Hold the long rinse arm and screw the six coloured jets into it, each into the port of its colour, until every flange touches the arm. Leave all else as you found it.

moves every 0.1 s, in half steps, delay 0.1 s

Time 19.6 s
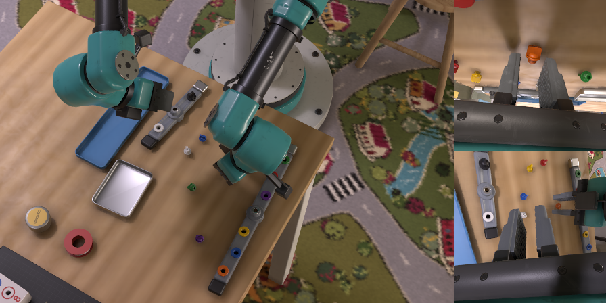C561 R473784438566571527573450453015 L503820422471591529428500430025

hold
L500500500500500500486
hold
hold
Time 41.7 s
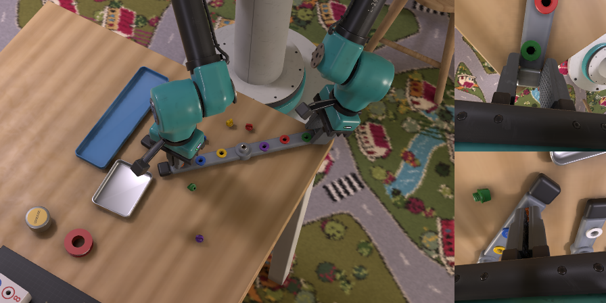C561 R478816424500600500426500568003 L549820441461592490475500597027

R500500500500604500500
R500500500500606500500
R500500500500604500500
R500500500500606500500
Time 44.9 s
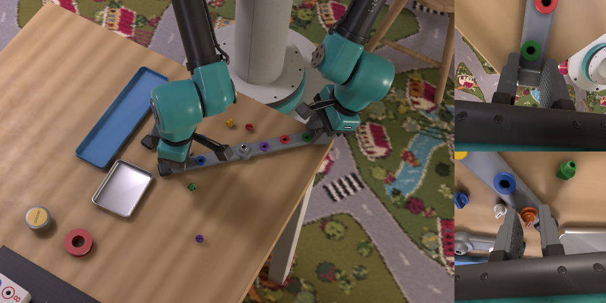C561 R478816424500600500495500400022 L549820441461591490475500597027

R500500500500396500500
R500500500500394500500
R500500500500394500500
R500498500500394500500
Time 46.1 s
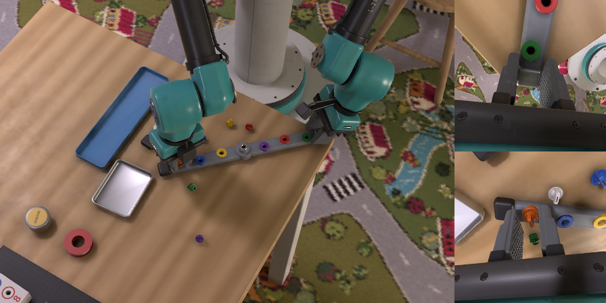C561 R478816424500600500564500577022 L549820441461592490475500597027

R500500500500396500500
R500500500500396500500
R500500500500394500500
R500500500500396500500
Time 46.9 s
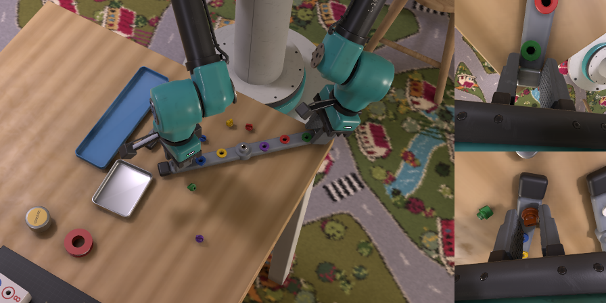C561 R478816424500600501428500570022 L549820441461592490475500597027

R500500500500396500500
R500500500500396500500
R500500500500416500500
R500500500500458500500
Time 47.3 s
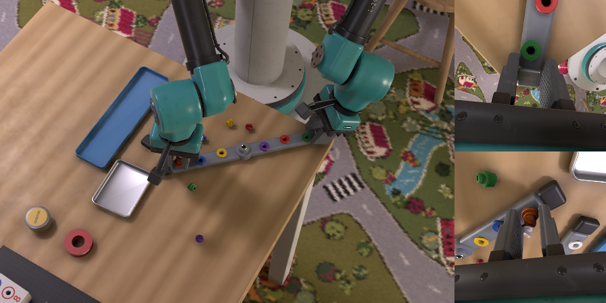C561 R478816424500600501400500500022 L549820441461592490475500597027

R500500500500488500500
hold
hold
R499500499500500500478
hold
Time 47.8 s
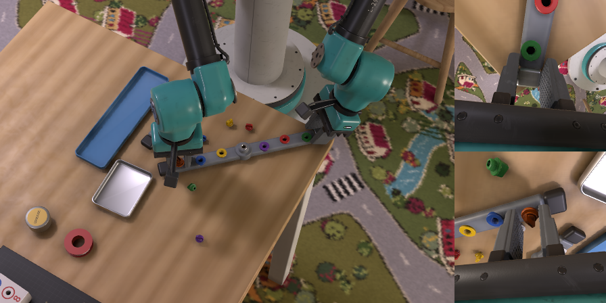C561 R478816424500600501401500488022 L549820441461592490475500597027

hold
hold
R500500500
hold
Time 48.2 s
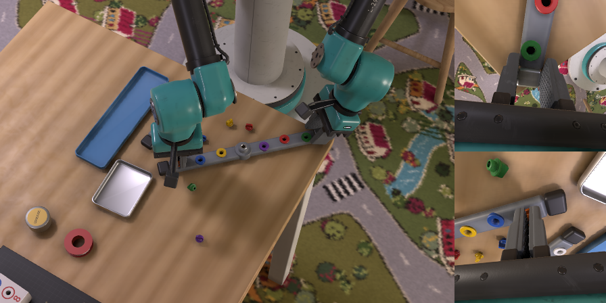C561 R478816424500600501401500488003 L548820441461592490475500597027

R500500500500520500500
R500500500500562500500
R500500500500594500500
R500500500500604500500
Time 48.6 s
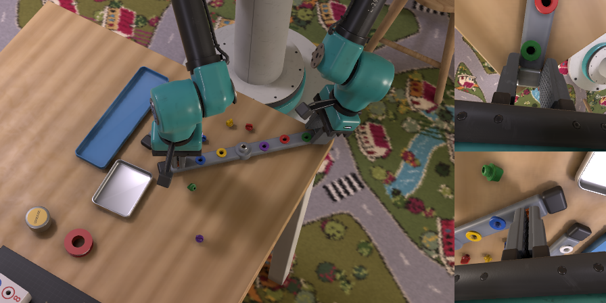C561 R478816424500600501402500520003 L549820441461592490475500597027

R500500500500604500500 L500500500
R500500500500606500500
R501500501500606500500
R501500501500604500500
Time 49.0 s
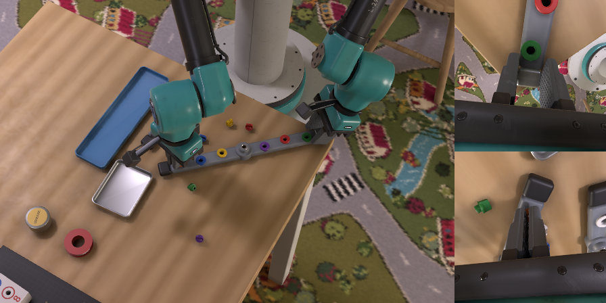C561 R478816424500600501445500584003 L549820441461592490475500597027

R501500499500604500500
R501500499500602500500
R501500501500604500500
R501500501500606500500
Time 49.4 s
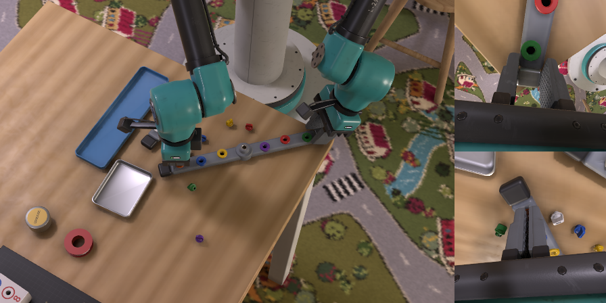C561 R478816424500600500530500595003 L549820441461592490474500597027

R500500500500606500500
R500500500500604500500
R500500500500604500500
R500500500500606500500
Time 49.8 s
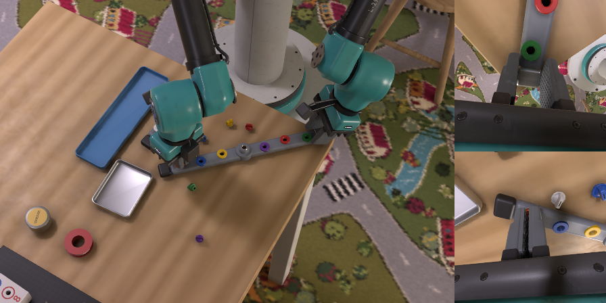C561 R478816424500600500585500553003 L549820441461591490474500597027

R500500500500604500500
R499500499500604500500
R499500499500606500500
R499500499500606500500
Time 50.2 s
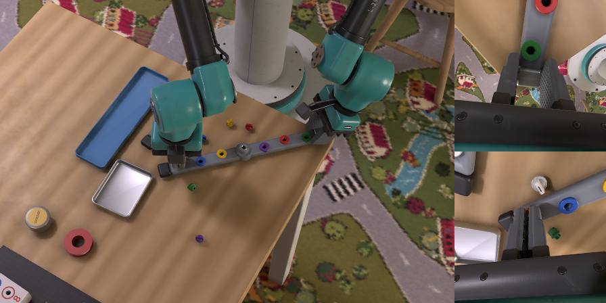C561 R478816424500600501597500477003 L548820441461591489474500597027

R499500499499604501500
R497500500499606501500
R497500500500606500500
R496500499500606500500
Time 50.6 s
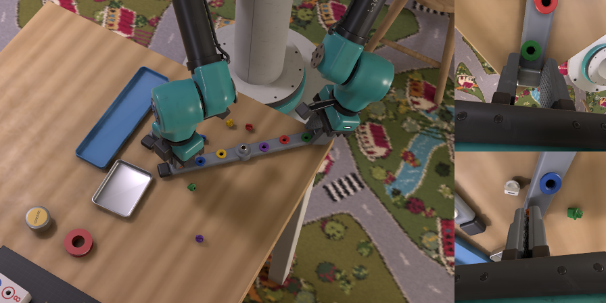C561 R479816424500600500552500414003 L548820441461591490475500597027

R496502499500606500500
R497502500500604500500
R497500500500606500500
R497502500500604500500
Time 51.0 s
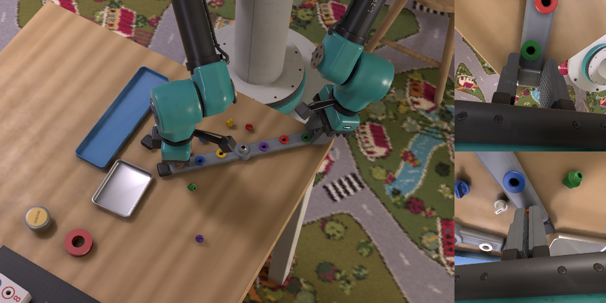C561 R479816424500600500475500403003 L548820441461591490475500597027

R497502500500606500500
R497502500501598501519
R497502500501560501500
R500500500500516500500
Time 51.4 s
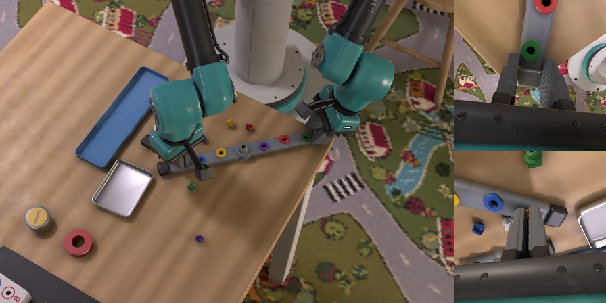C561 R478816424500600501417500445012 L548820441461591490475500597027

R500500500499460501500
R500500500499416501500
R500500500500400500500
R500500500500394500500
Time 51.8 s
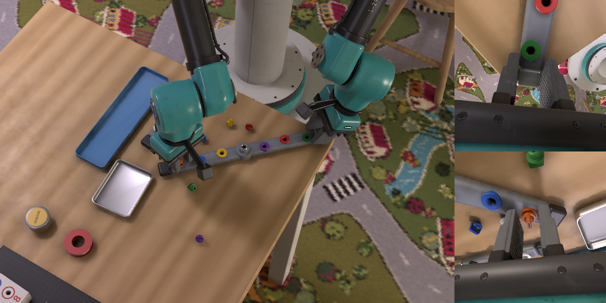C561 R478816424500600500451500413022 L549820441461591490475500597027

R500500500500396500500
R500500500500396500500
R500500500500394500500
R500500500501394501500
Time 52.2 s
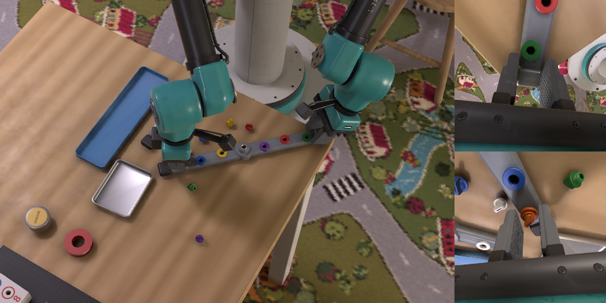C561 R478816424500600500519500402022 L549820441461592490475500597027

R500500500501396501500
R500500500500394500500
R500500500500394500500
R500500500500396500500
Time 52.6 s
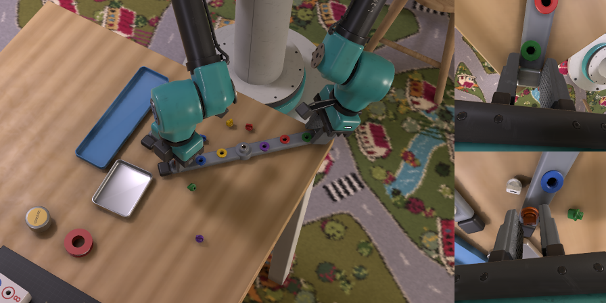C561 R478816424500600500584500445022 L549820441461592490475500597027

R500500500500396500500
R500500500500394500500
R500500500500394500500
R500500500500396500500
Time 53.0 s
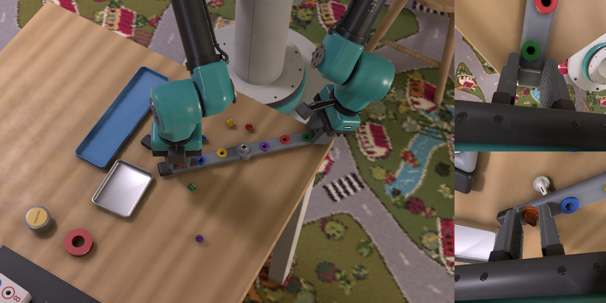C561 R478816424500600500598500521022 L549820441461592490475500597027

R500500500501396501500
R500500500501394501500
R500500500500394500500
R500500500500394500500
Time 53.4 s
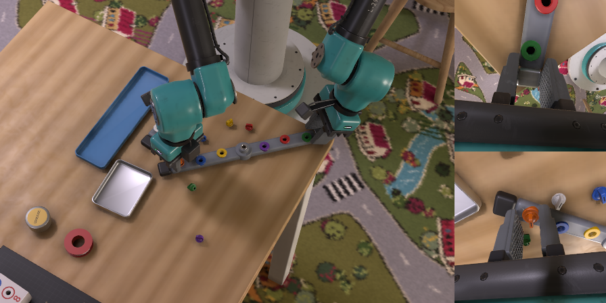C561 R478816424500600500545500589022 L549820441461592490475500597027

R500500500500394500500
R500500500500396500500
R500500500500394500500
R500500500500394500500
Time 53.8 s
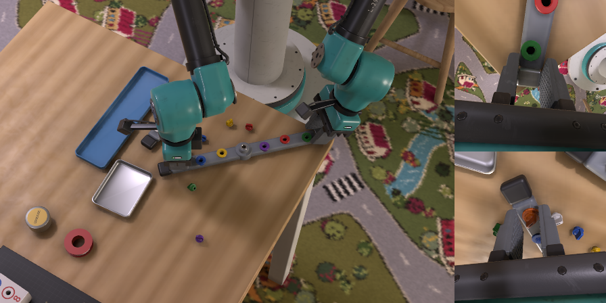C561 R478816424500600500477500597022 L549820441461592490475500597027

R500500500500396500500
R500500500500396500500
R500500500500396500500
R500500500500396500500
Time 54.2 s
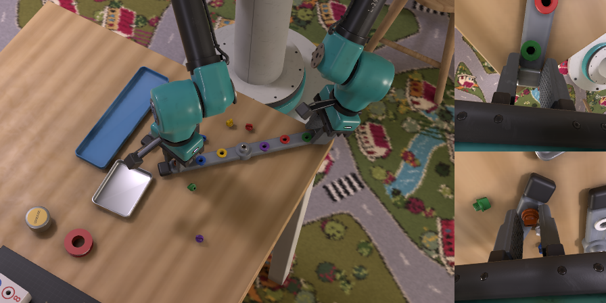C561 R478816424500600500410500543022 L549820441461592490475500597027

R500500500500396500500
R500498500500422500500
R500498500500464500500
R500500500
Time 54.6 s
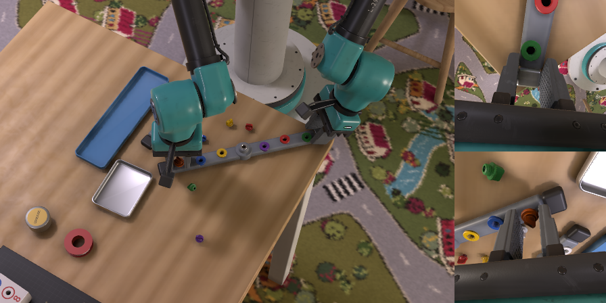C561 R478816424500600500401500489022 L549820441461592490475500597027

hold
R500500500500500500478
hold
hold
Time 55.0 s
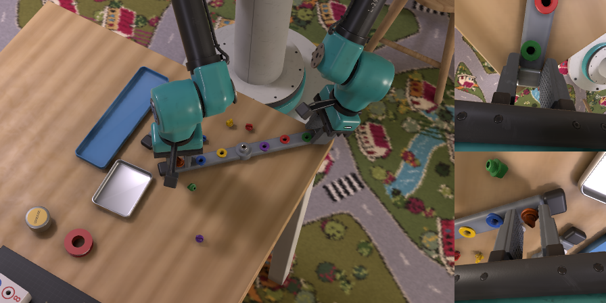C561 R478816424500600500401500489014 L549820441461592490475500597027

hold
hold
hold
hold
R499500499500528500500
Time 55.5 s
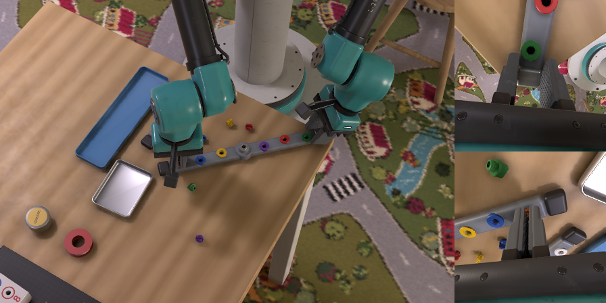C561 R478816424500600500401500489003 L549820441461592490475500597027

R499500499500570500500
R500500500500596500500
R500500500500606500500
R500500500500604500500
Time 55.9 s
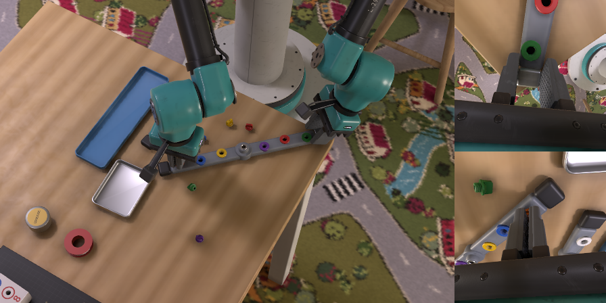C561 R478816424500600500414500551003 L549820441461592490475500597027

R500500500500604500500
R500500500500606500500
R500500500500604500500
R500500500500604500500
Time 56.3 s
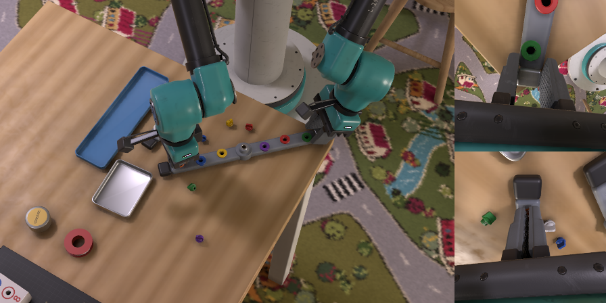C561 R478816424500600500476500597003 L549820441461592490475500597027

R500500500500604500500
R500500500500604500500
R500500500500604500500 L500500500500502500500
R500500500500606500500
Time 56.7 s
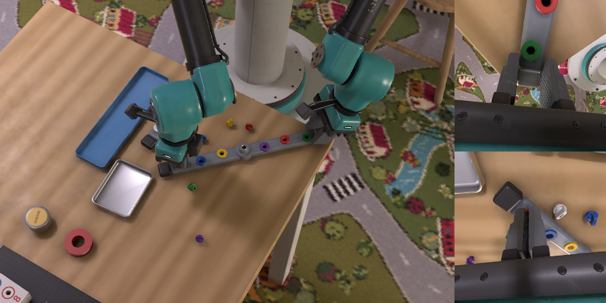C561 R478816424500600500552500585003 L549820441461592490475500597027

R500500500500606500500
R500500500500604500500
R500500500500604500500
R499500499500604500500
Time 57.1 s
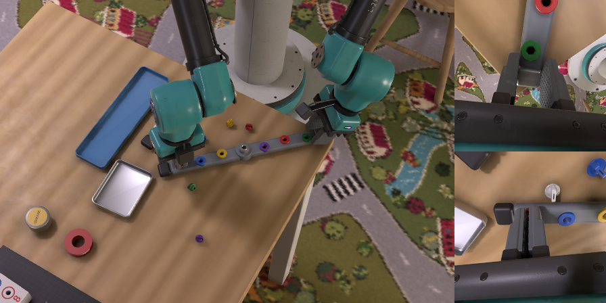C561 R478816424500600500599500513003 L549820441461591490475500597027

R499500499500606500500
R499502499500606500500
R499502499499604501500
R499500499499606501500
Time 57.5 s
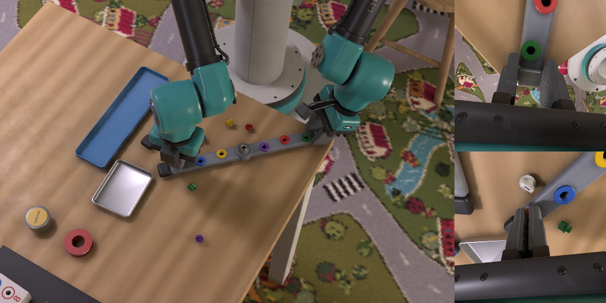C561 R478816424500600500585500447003 L548820441461591490475500597027

R497500500500606500500
R497502500500604500500
R499502499500606500500
R499502499500606500500
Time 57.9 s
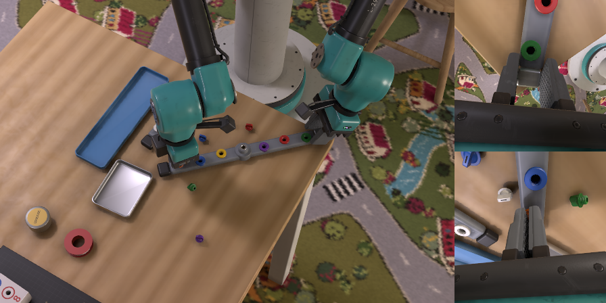C561 R478816424500600500521500402003 L548820441461591490475500597027

R497502500500606500500
R497502500500604500500
R497502500500604500500
R497502500501606501500
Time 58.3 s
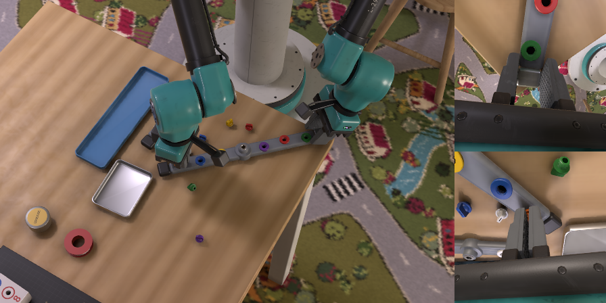C561 R478816424500600500437501422003 L548820441461591490475500597027

R497502500501594501519
R499502499499554501500
R500502500499504501500
R501500501500450500500
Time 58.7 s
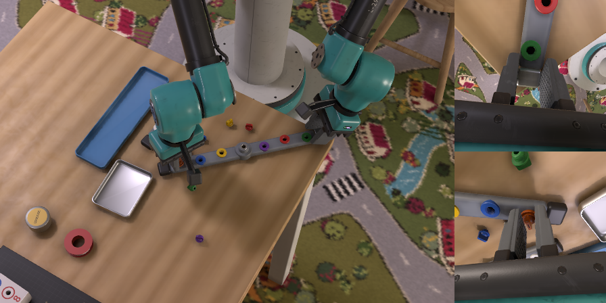C561 R478817424500600500416500445022 L549820441461591490476500597027

R500500500500412500500
R500500500500396500500
R500500500500396500500
R500500500500394500500
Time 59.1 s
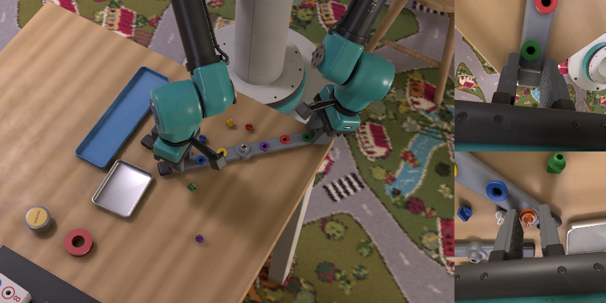C561 R478817424500600500483500401022 L549820441461592490476500597027

R500500500500394500500
R500500500500396500500
R500500500500394500500
R500500500500394500500
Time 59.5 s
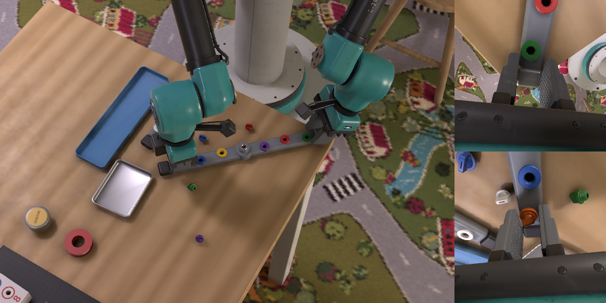C561 R478817424500600500550500413022 L549820441461592490476500597027

R500500500500394500500
R500500500500396500500
R500500500500396500500
R500500500500394500500
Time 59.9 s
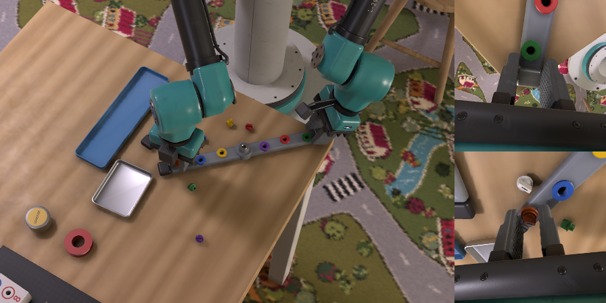C561 R478817424500600500597500476022 L549820441461592490476500597027

R500500500500396500500
R500500500499394501500
R500500500499394501500
R500498500500394500500
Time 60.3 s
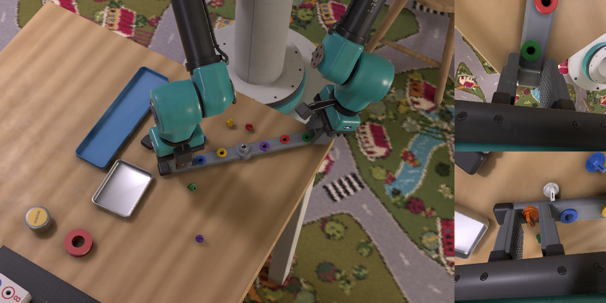C561 R478817424500600500585500553022 L549820441461592490476500597027

R500500500501396501500
R500500500500396500500
R500500500500396500500
R499500499500396500500
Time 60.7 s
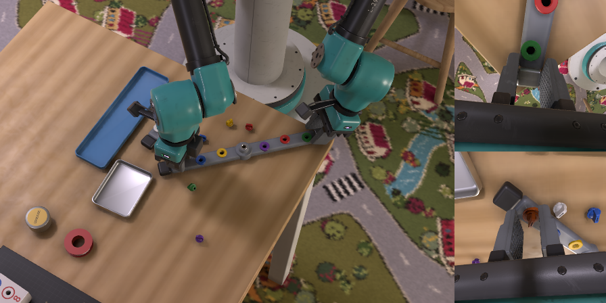C561 R478816424500600500512500599022 L549820441461592490476500597027

R500500500500396500500
R500500500500396500500
R500500500500396500500
R500500500500396500500
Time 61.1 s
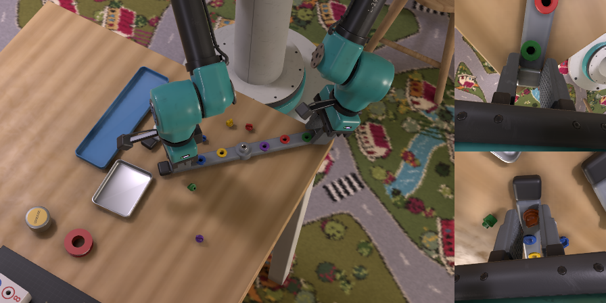C561 R478817424500600501446500584022 L549820441461592490476500597027

R500500500500396500500
R500500500500396500500
R500500500500394500500
R500500500500396500500
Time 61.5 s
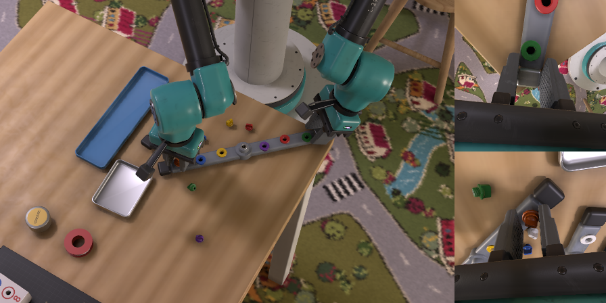C561 R478816424500600501402500520022 L549820441461592490476500597027

R500500500500430500500
R500500500500474500500
hold
hold
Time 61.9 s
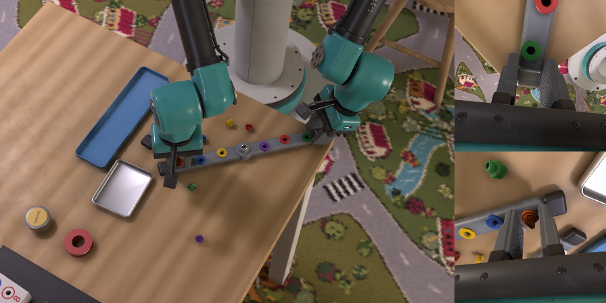C561 R478816424500600501401500489022 L549820441461592490476500597027

R501500501
R500498503500502500478
hold
hold
hold
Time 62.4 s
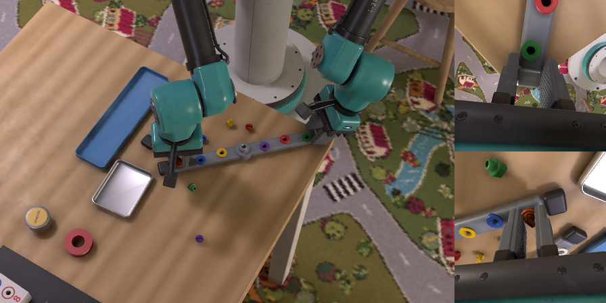C561 R478816424500600501400500490004 L549820441461592490476500597027

hold
hold
R500500500500508500500
R500500500500542500500
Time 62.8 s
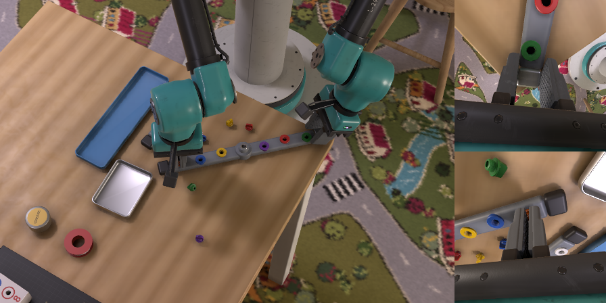C561 R478816424500600501400500491003 L549820441461592490476500597027

R500500500500580500500
R500500500500598500500
R500500500500602500500
R500502500500604500500
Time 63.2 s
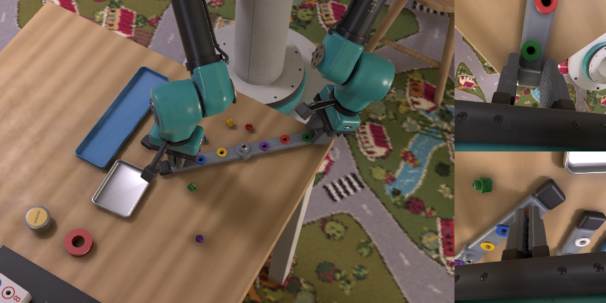C561 R478816424500600501412500548003 L549820441461592490476500597027

R501502501500602500500
R501500501500600500500
R501502501500602500500
R501502499500602500500
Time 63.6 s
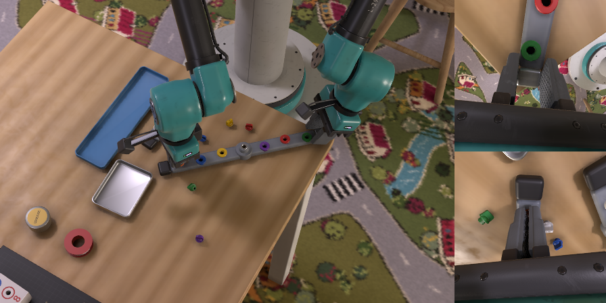C561 R478816424500600500471500596003 L549820441461592490475500597027

R501502499500600500500
R501502501500600500500
R501502501500604500500
R500502500500602500500
